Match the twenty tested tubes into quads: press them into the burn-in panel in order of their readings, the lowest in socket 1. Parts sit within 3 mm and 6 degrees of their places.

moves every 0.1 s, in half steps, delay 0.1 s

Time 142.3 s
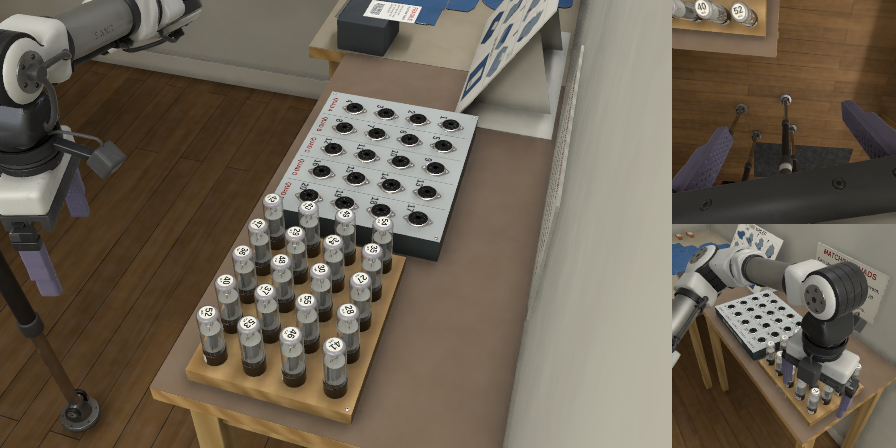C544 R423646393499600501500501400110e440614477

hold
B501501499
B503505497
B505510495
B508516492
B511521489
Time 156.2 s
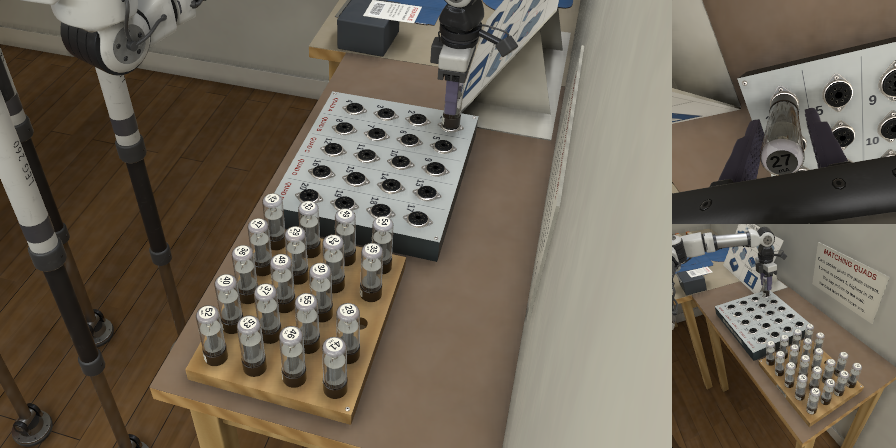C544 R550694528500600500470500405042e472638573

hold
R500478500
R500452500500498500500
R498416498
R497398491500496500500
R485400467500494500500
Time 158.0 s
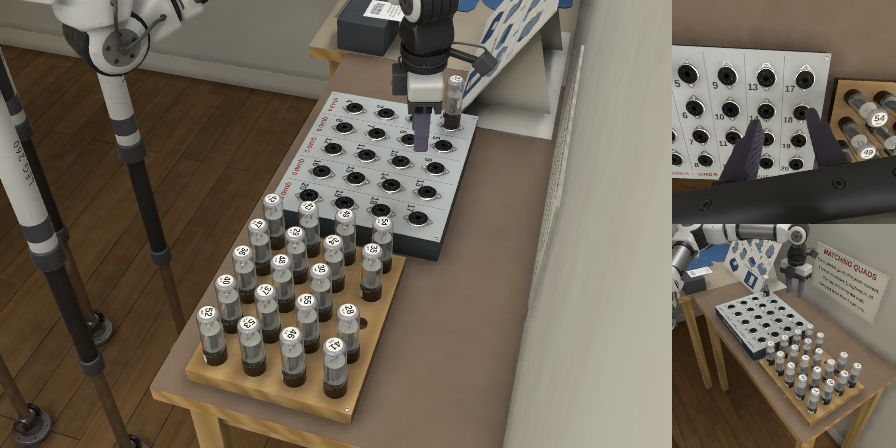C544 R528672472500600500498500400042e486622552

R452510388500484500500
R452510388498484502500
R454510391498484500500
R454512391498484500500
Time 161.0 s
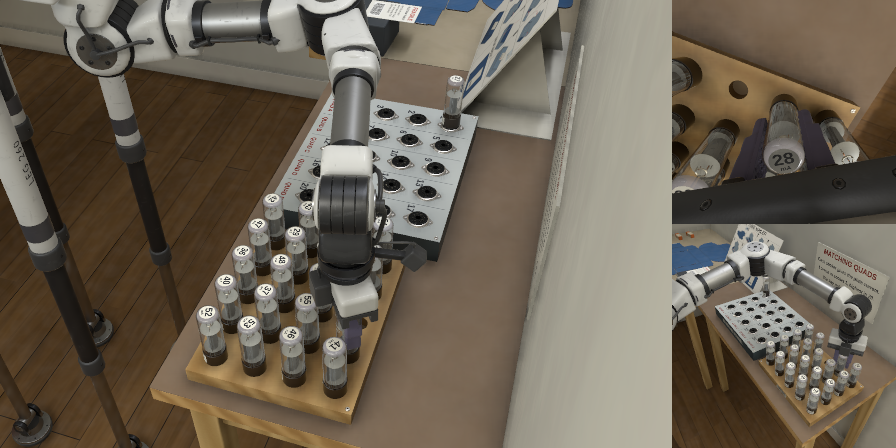C544 R500700404500600500528500404029e498631494

R500420500
R500398500500502500500
R498384500500504500500
R500382502500506500500
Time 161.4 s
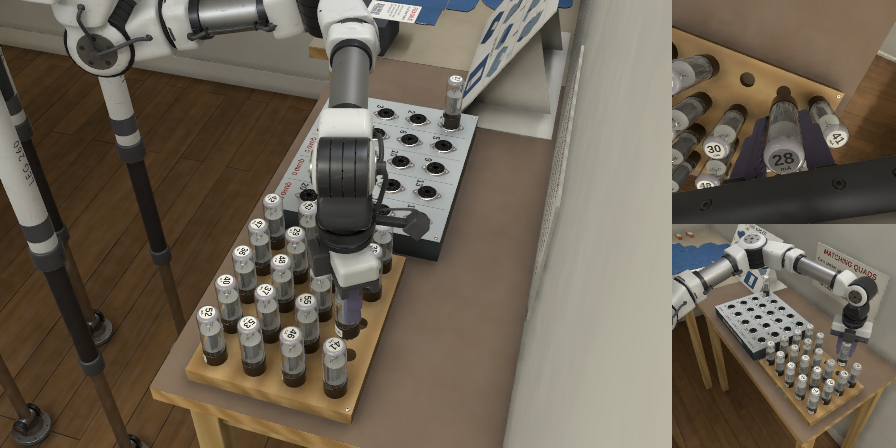C544 R500683405500600500527500404029e497624495

R502386511500508500500
R507394528500510500500
R518424560502512500500
R525458590502512500500
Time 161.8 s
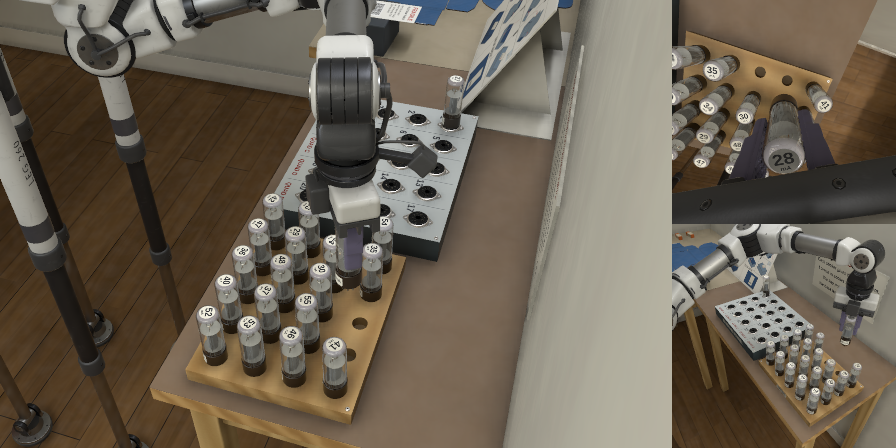C544 R501661408500600499521499402029e494614497

R532490609502512500500
R533504613502512500500
R533512611502514502500
R533516611502514502500
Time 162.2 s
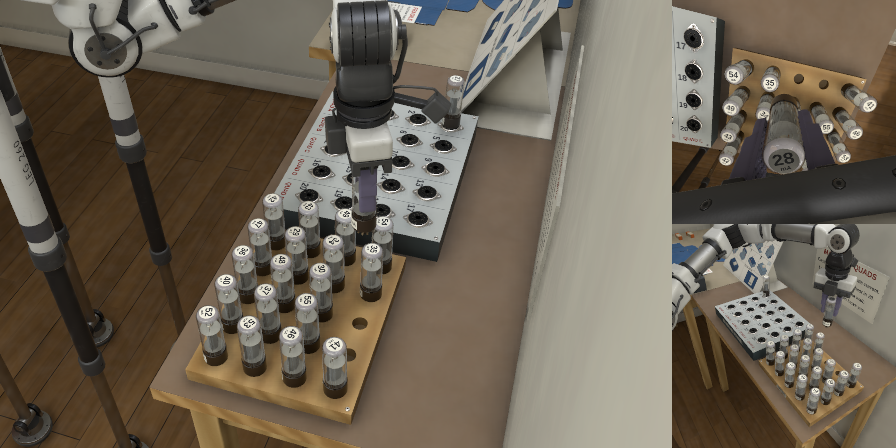C544 R507659430501600500513500401029e494613515

R533516613502516500500
R533516613502516500500
R533514611500516500500
R533514611502514500500
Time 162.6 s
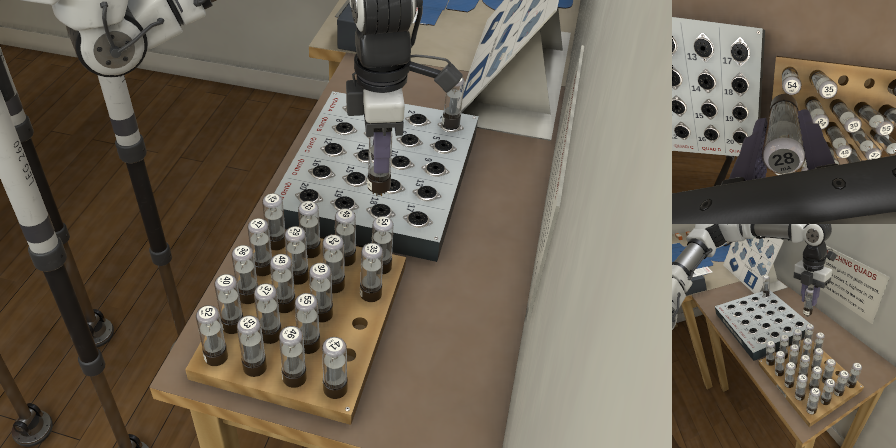C544 R513662452500600500502500400029e491617536

R533514613502514500500
R533514613502516500500
R533514613500516500500
R533514613502514500500
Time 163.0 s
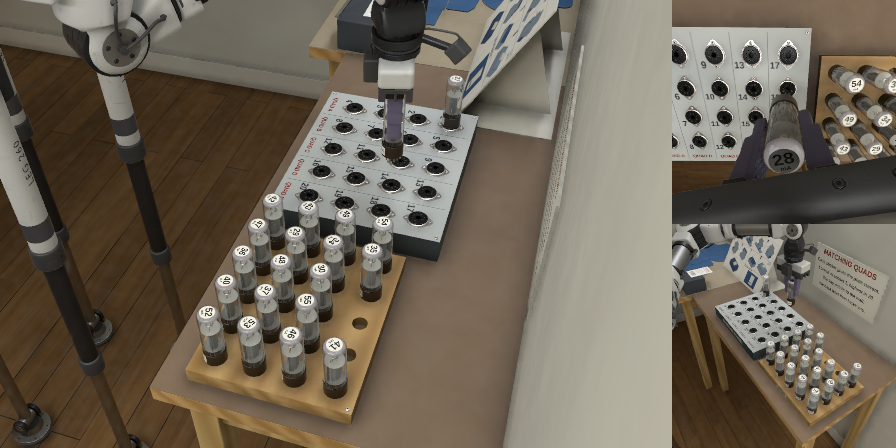C544 R519665475500600500491500400029e484622554

R533514613502514500500
R535514612502514500500e449496562
R535514614500512500500e443484559
R533512613502512498500e446492554
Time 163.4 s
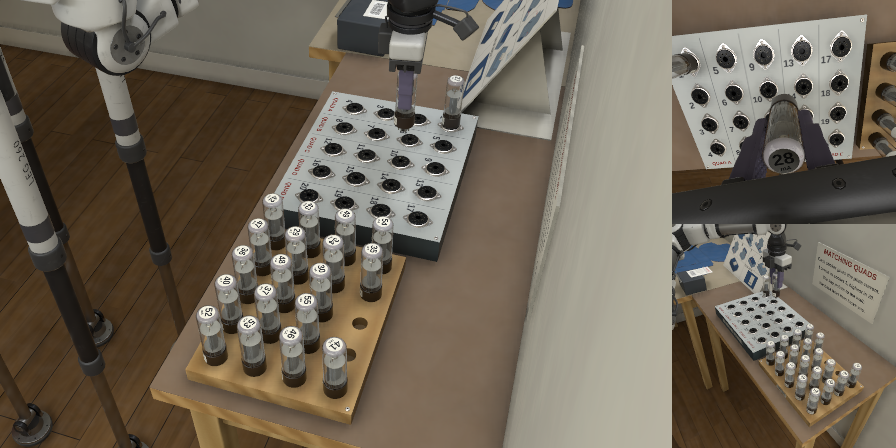C544 R526668497499600500481500402029e475625567

R533514613502512498500e456510545
R533516611502510500500
R532524609500508500500
R529530602500508500500
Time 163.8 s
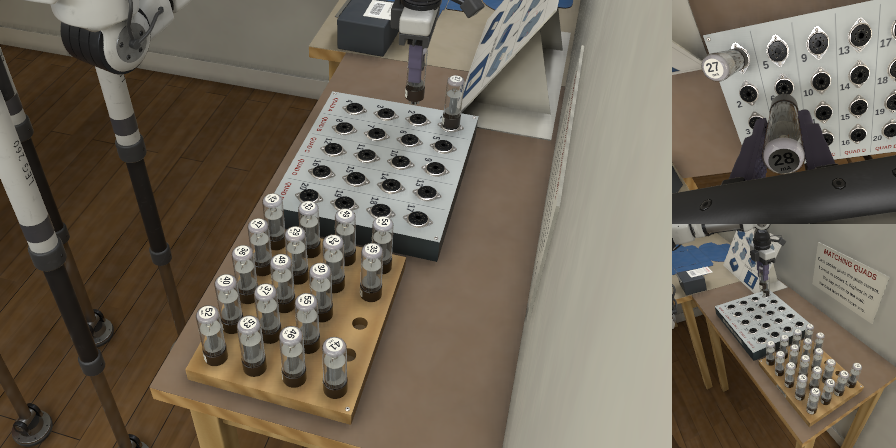C544 R532671519500600500474500403029e465625577

R522538575
R513540541502502498500
R505530515502502498500
R501516504
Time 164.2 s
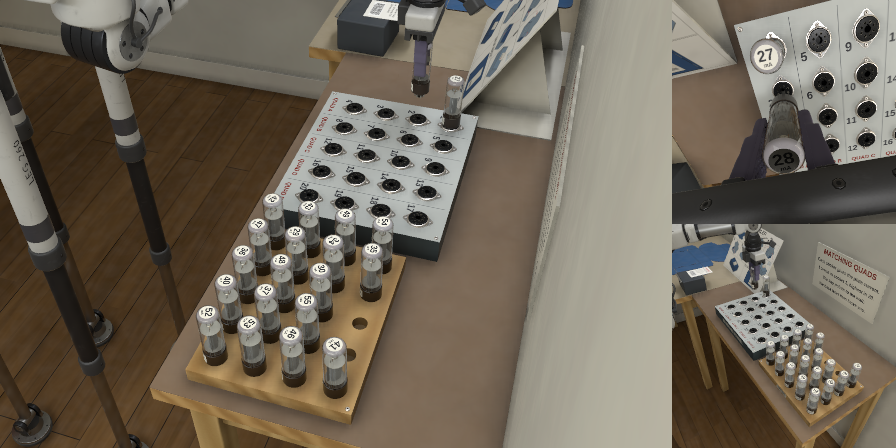C544 R535678532500600500471500404029e461630581

hold
hold
hold
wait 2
R500516498
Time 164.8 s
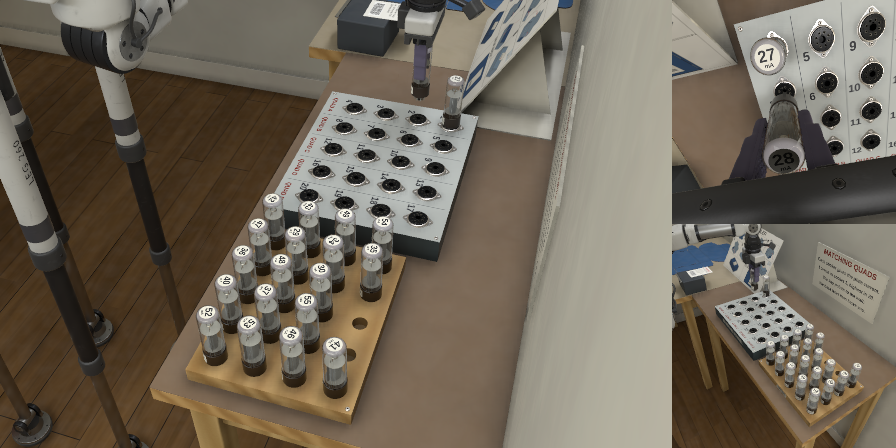C544 R535679533500600500470500405029e460631582

R500534498
R500548500
R498544500
R500534500
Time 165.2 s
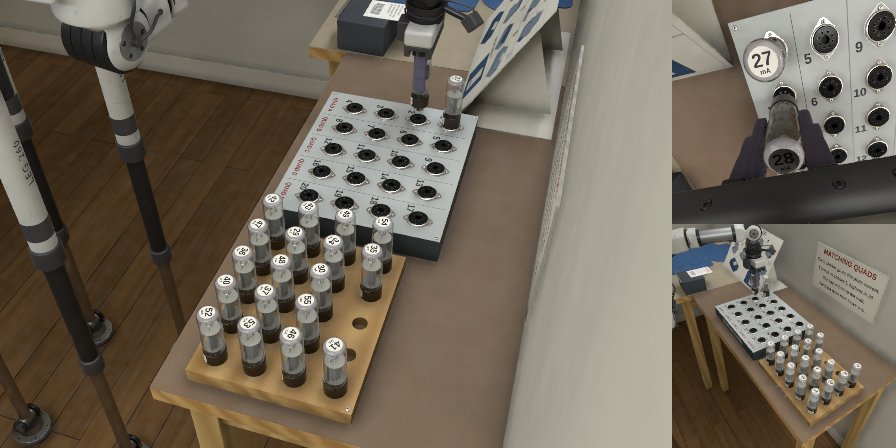C544 R535686532500600500470500405029e461634582

R500522500
R500516502
R500512500
R500508500
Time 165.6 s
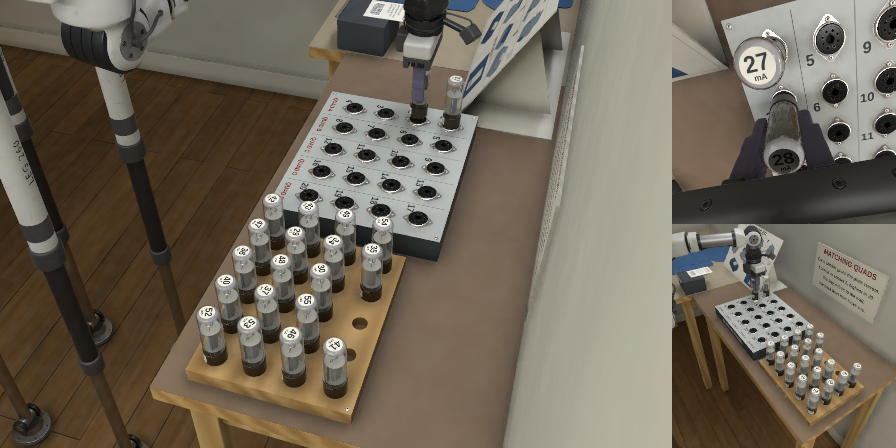C544 R535691532500600500470500405029e460637582

hold
hold
hold
R500510500
R500520500
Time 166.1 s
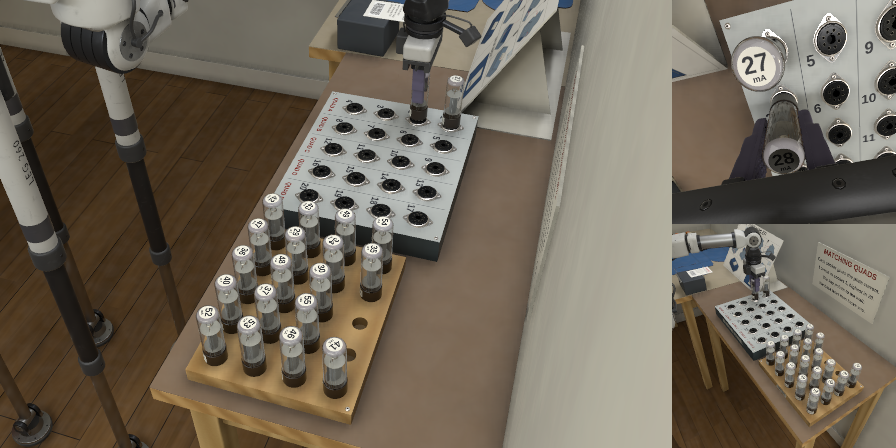C544 R535691532500600500470500405029e460637582

R500524500
R500522500
hold
hold
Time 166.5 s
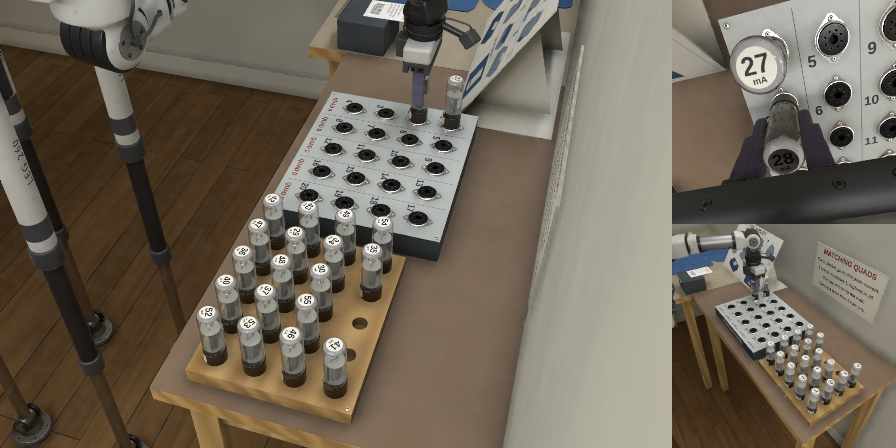C544 R535693533500600499470499405030e460638583

R498510498
R498496498
R498494498
hold
hold
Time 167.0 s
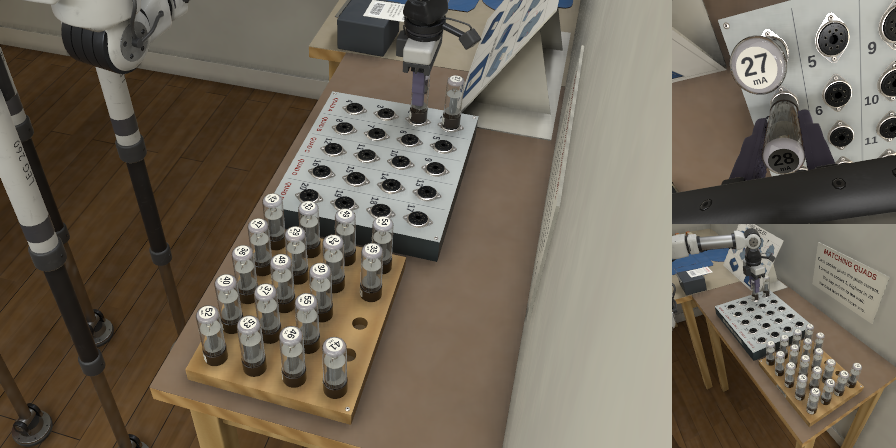C544 R535693533500600499470499405030e460638583

R498496498502500500513
R498500498
hold
hold
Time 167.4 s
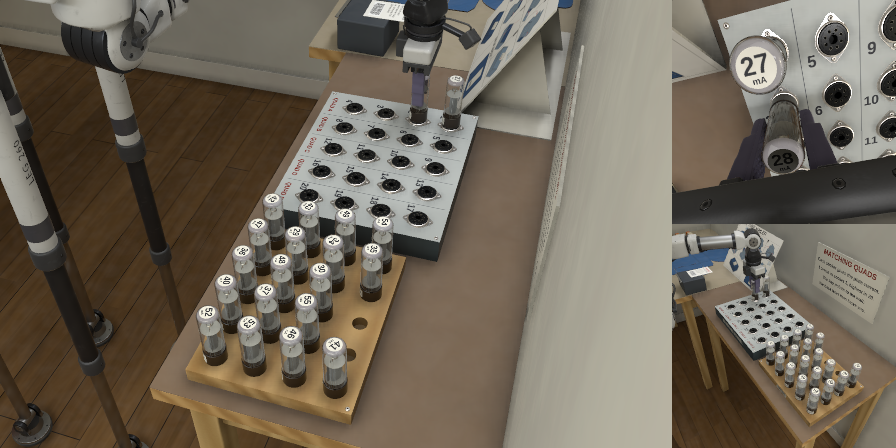C544 R535693532500600499470499405039e460638583

hold
hold
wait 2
R500478500
R500450500
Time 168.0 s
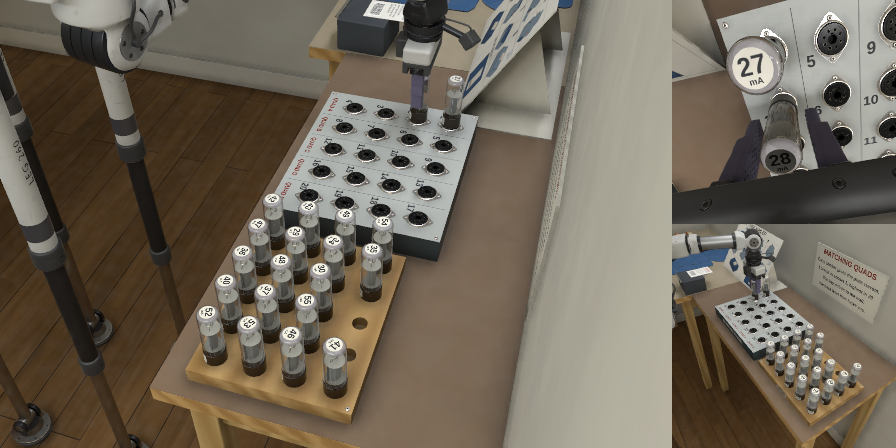C544 R535693532500600500470500405043e460638582

R502416500
R499398496500498500500
R486398473
R468416448
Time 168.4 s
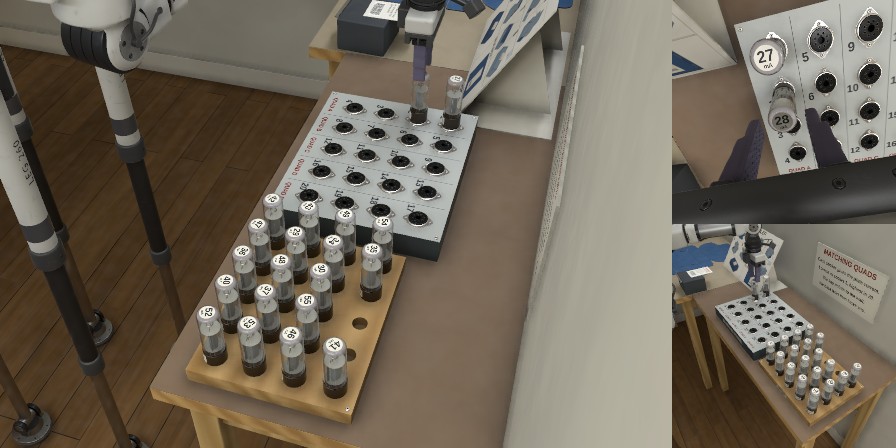C544 R535676532500600500471500404043e461631581

R452450423498498500500
R443482407
R439504398500498502500
R439514396500498502500
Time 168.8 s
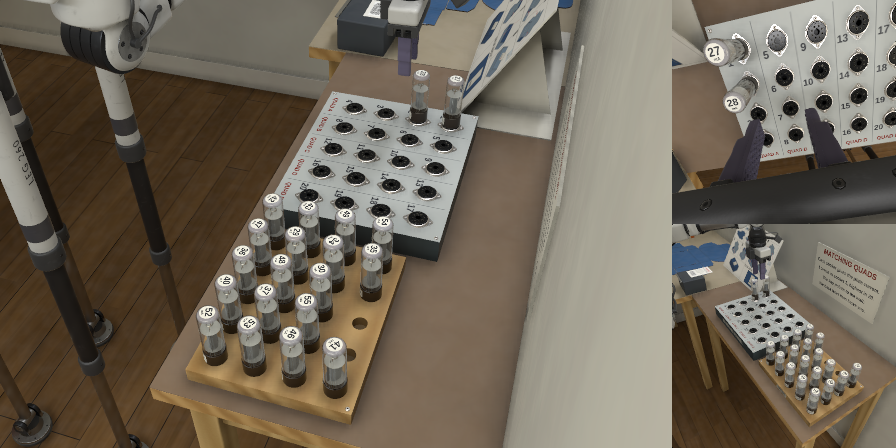C544 R526667516501600500472500404043e462624579

R439516396500496502500
R439518398498496502500
R437516398
R439516398498498500500
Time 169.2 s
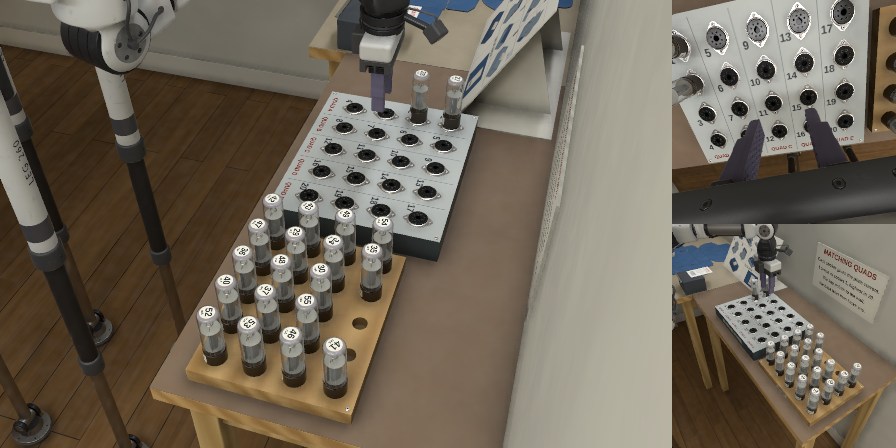C544 R514670496500600500474500403043e468622574

R439516398500496500500
R439516398
R437516398498498502500
R437516398498498502500
